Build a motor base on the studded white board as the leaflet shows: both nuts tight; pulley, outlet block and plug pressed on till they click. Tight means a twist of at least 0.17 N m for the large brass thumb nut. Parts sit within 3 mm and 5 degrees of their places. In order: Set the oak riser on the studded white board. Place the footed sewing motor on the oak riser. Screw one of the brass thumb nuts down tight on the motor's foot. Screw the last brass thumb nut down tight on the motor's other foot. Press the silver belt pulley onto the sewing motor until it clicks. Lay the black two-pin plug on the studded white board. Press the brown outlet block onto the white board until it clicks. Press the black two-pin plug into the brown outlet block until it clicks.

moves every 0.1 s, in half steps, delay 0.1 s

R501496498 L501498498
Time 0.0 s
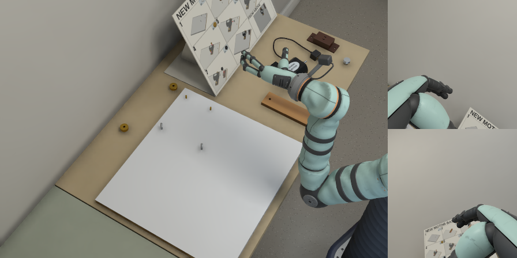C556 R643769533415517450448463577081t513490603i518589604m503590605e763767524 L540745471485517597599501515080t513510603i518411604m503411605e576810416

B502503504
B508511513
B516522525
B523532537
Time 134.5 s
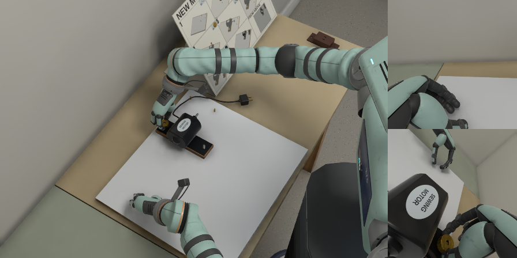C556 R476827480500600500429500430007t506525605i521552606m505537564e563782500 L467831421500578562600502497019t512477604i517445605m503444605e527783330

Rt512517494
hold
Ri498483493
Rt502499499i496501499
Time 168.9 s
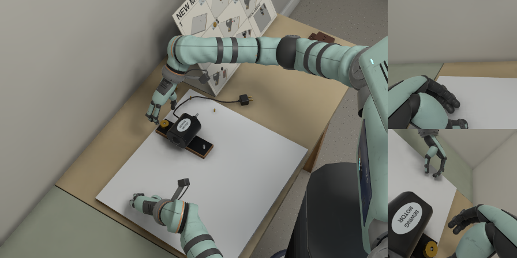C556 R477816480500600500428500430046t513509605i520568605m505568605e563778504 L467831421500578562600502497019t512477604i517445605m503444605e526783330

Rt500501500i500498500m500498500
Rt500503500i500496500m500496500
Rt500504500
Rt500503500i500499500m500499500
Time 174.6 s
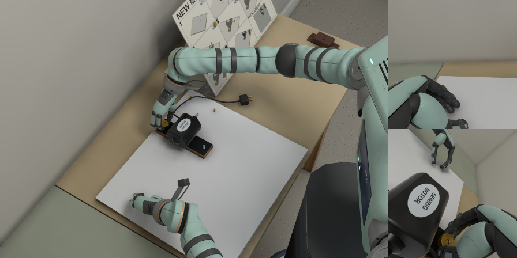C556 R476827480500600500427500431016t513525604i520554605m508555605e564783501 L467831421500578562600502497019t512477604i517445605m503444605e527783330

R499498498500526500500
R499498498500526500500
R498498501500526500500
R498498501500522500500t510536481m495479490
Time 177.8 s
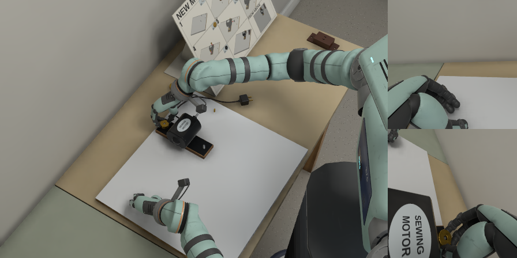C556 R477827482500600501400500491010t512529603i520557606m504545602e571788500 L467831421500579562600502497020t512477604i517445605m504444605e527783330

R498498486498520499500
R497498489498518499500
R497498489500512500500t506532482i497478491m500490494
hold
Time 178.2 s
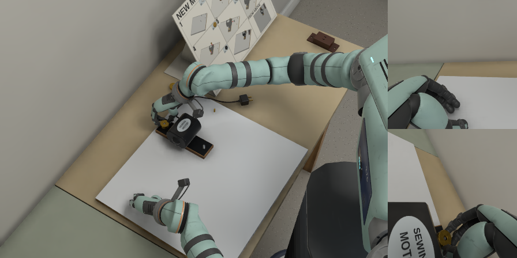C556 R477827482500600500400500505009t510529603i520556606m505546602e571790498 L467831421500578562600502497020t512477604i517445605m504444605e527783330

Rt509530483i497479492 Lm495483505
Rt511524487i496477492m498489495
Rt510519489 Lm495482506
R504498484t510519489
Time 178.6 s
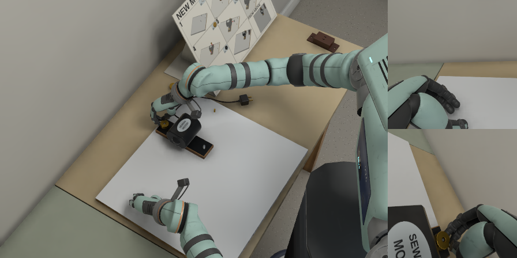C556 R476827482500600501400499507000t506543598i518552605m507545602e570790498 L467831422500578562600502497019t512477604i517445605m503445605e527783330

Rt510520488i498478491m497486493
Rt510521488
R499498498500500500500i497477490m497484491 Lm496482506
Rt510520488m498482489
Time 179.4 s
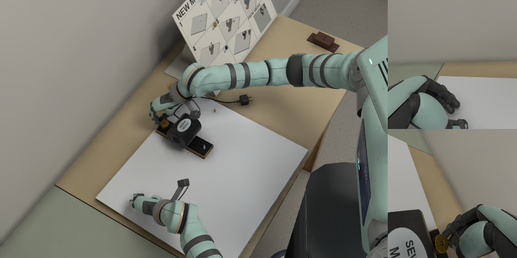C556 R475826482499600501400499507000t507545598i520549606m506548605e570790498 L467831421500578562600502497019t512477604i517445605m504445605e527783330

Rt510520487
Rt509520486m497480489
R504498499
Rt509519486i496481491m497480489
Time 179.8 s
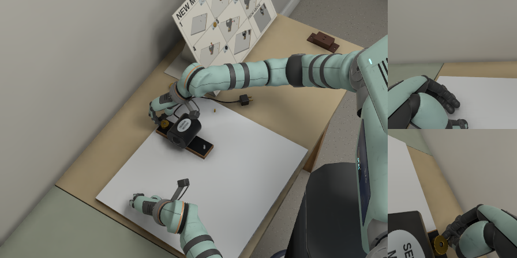C556 R475826482498600500400498508000t509546598i520547605m507549606e570790498 L467831421500578562600502497019t512477604i517445605m504445605e527783330

Rt507508493i497488495m497488493
Rt504487502i500503499m498502498 L501524498
Rt503471505i501513500m500514500
Rt503469507i501514500m500515501 Lm495480505
Rt502468506i500512500m500511501
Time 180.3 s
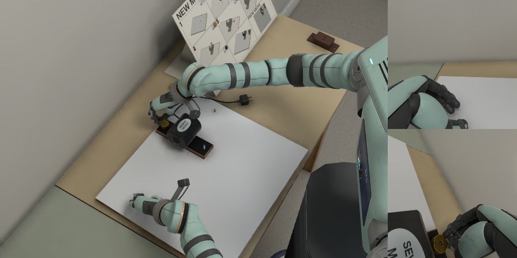C556 R475825482498600500400498508007t512536599i520555605m505556606e570789498 L467831421500578562600502497020t512477604i517445605m503444605e527783330

Rt502473504i500505500
Rt502475503i500501500 Lm495482505
Rt500486502m500500499
Rt499502501m500499499
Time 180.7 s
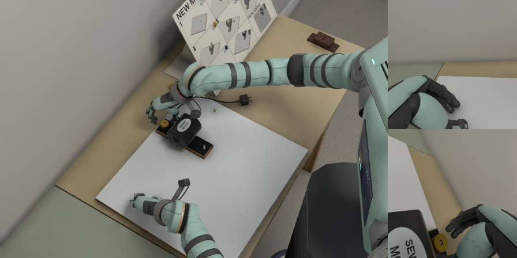C556 R476826482499600500400499507042t514508604i520563605m505563606e570789498 L467831421500578562600502497020t512477604i517445605m503444605e527783330

Rt499506501
Rt499508501
Rt499507500 Lm495482505
Rt499504500
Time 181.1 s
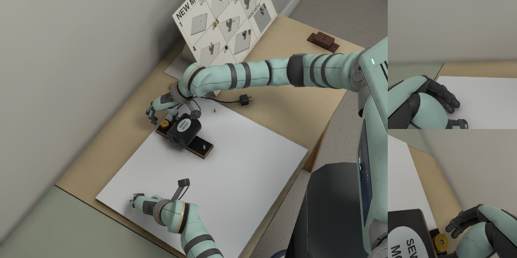C556 R476826482499600500400499507036t513514605i520562605m505563605e570790498 L467831421500578562600502497020t512477604i517445605m503444605e527783330

Rt500502499
R498500499499498498500
hold
R498500499499498498500
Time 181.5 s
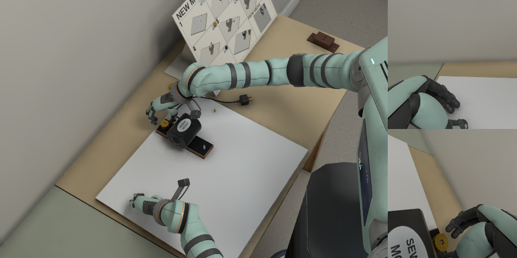C556 R476826482499600500400499506033t513517604i520562605m505562605e570789498 L467831421500578562600502497019t512477604i517445605m503444605e527783330

hold
hold
R502502493500496500500
R505504490500490500500
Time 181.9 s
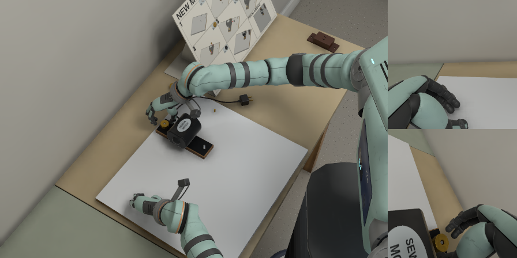C556 R476826482500600500400500505033t513517604i520562605m505562605e570789498 L467831421500578562600502497019t512477604i517445605m503444605e527783330

R504504493499482498500
R499502496499476498500
R498500499500470500500 Lm496482505
R498498501500466500500
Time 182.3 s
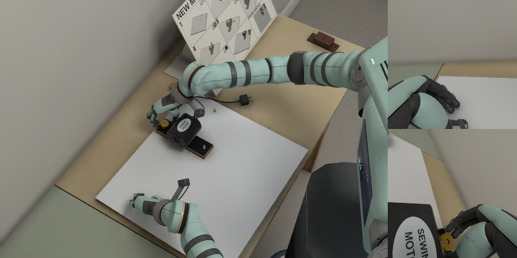C556 R477827480500600500400500490033t513517604i520562605m505562605e570787500 L467831421500578562600502497019t512477604i517445605m503444605e527783330

R498498501500464500500
R498500501500464500500
R498500501500464500500t498499500
R498500501499464498500
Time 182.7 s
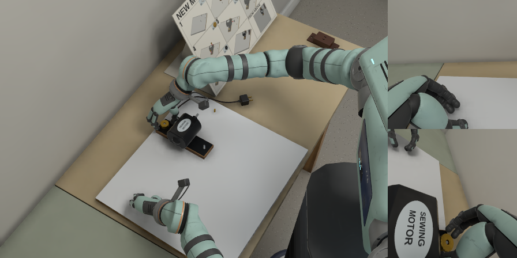C556 R477827480500600500407500464032t515518604i520562605m505562605e569784502 L467831421500578562600502497019t512477604i517445605m504444605e527783330

R498500501499464498500t497498500
R499500502500464500500t496498500
R499500502500466500500
R498500501499472498500
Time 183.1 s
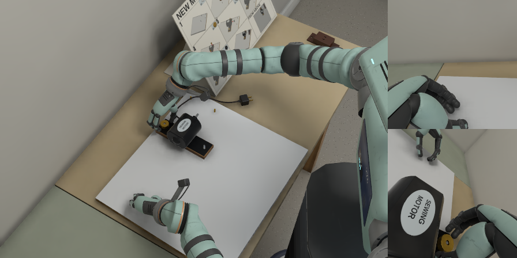C556 R477827480500600500420500440033t512517604i520562605m505562605e565782502 L467831421500578562600502497019t512477604i517445605m504444605e527783330

R498500499499480498500
R498500499500488500500t501499500
R498498499500494500500t501500500 Lm495482505
hold
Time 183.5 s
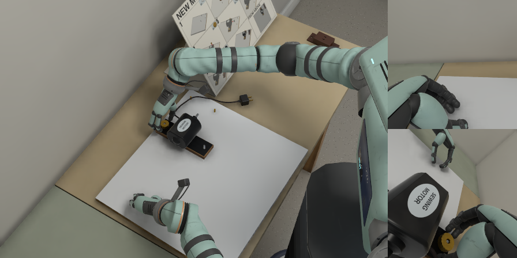C556 R477827480500600500429500430034t511516604i520562605m505562605e563781501 L467831421500578562600502497019t512477604i517445605m504444605e527783330

Rt501501500
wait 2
Rt500505500i500495500m500495500
hold
Rt500504500i500495500m500495500
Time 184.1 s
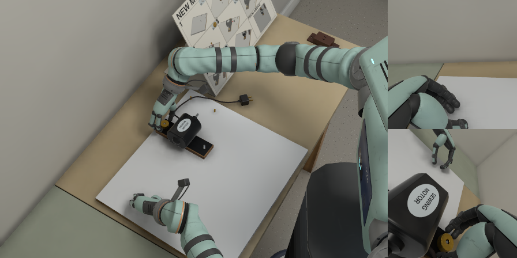C556 R477827480500600500429500430027t512520604i520559605m505559605e563781501 L467831421500578562600502497019t512477604i517445605m503444605e527783330

Rt500504500i500495500m500495500
Ri500495500m500495500
Rt500504500i500499500m500495500
Rt501500500i500499500m500499500
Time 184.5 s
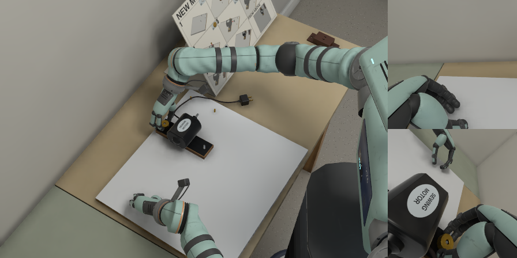C556 R476827480500600500429500430019t513523604i520555606m505554606e563781501 L467831421500578562600502497019t512477604i517445605m503444605e527783330

Rt501514496i499492498m500493497
Rt503527489i498485495m500486493
hold
Rt503527489i497484494m499485493
Rt503530486i496483493m498483492
Rt504532485i496482493
Rt504532484
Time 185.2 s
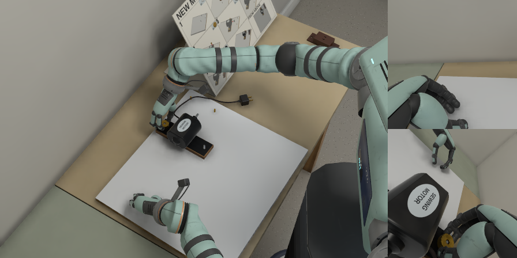C556 R477827480500600500429500430016t512525604i519554605m503553605e563781501 L467831421500578562600502497019t512477604i517445605m503444605e527783330

Rt505535481i498480491m501482490 Lm496483505
R498500501500506500500i498479492m502482491
R499500498500518500500i496480492
R503500495499526498500m496481490
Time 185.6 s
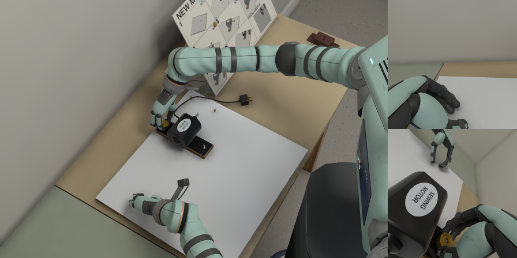C556 R476827481500600500424500434015t513525604i523553605m508553606e564782501 L467831421500578562600502497019t512477604i517445605m503445604e527783330

R501500498499528498500
R500500500500526500500
R496500501500524500500i498479491m505484491
R496500501500520500500
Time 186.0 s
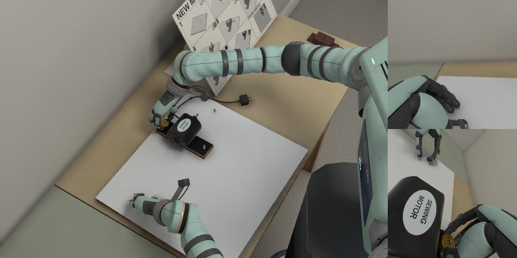C556 R477827480500600500414500448013t508526603i520554605m499550604e567783502 L467831421500578562600502497020t512477604i517445605m503444605e527783331

hold
hold
Rt509532483i490480491m504488494 Lm496483506
hold
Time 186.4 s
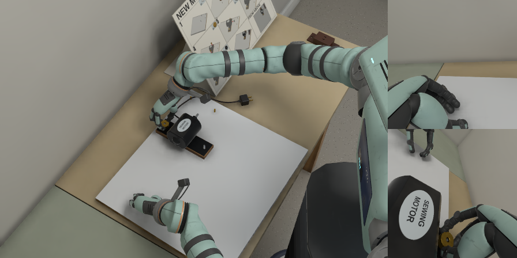C556 R477827481500600500411500454009t510528603i527552605m501548603e568783503 L467831421500578562600502497019t512477604i517445605m503444605e527783330

Ri489479490
Ri488477489 Lm496483506
hold
R499500490
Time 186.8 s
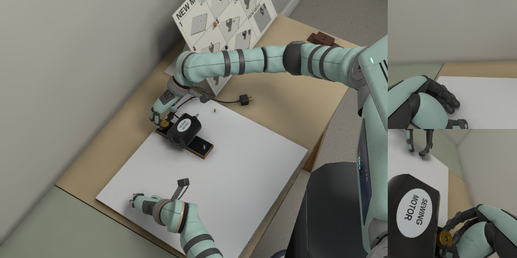C556 R476827481500600500411500454012t512528603i521556606m503547604e568783503 L467831421500578562600502497019t512477604i517445605m503445605e527783330

R501500489499502498500m501489494
R501500489499510498500 Lm496482506
R501500489498514499500
R501500489498514501500
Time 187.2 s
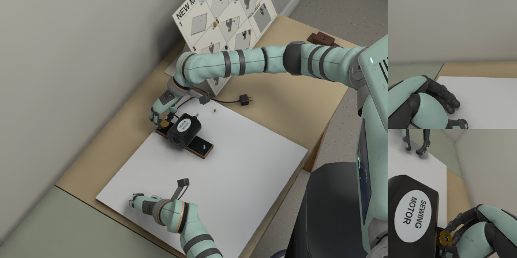C556 R476827481500600500408500460012t511527603i520556606m503548604e569783503 L467831421500578562600502497019t512477604i517445605m503445605e527783330

R500500492500514500500
R500500492499514498500
R500500492499512498500 Lm495481505
hold
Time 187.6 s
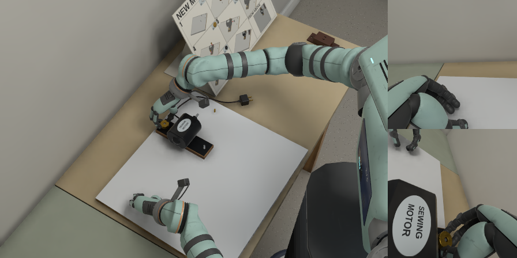C556 R476827481499600500405500470012t510528603i520556606m503548604e570784503 L467831421500578562600502497019t512477604i517445605m503445605e527783330

hold
Rt510533483
hold
hold
R499498498500500500500
Rt511533482i496473487m501489494 Lm496481505
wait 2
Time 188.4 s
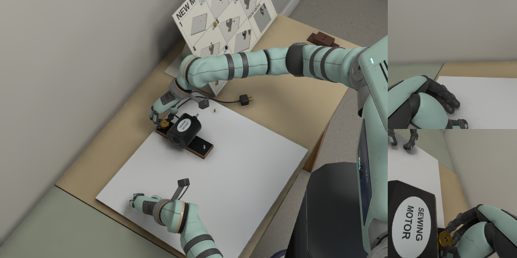C556 R476827481499600500404499471011t511528603i520556606m503547604e570784503 L467831421500578562600502497019t512477604i517445605m503445605e527783330

Rm501492496
hold
Rt505518493i499486495m500496498
Rt499500500i500499500m499500500
Rt499499500i500501500m499501500
R498500494t500499500i499501500m500502500
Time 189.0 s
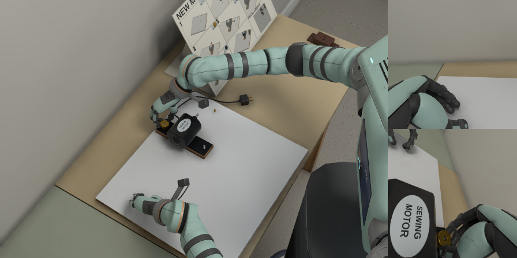C556 R476827482499600500404499471013t511526604i519557606m503547604e570784503 L467831421500578562600502497019t512477604i517445605m503445605e527783330

Rt500499500i500501500m500502500
Rt501498500i500502500m500502500
Rt501491500i500508499m500512501
Rt502489500i501506499m501515501
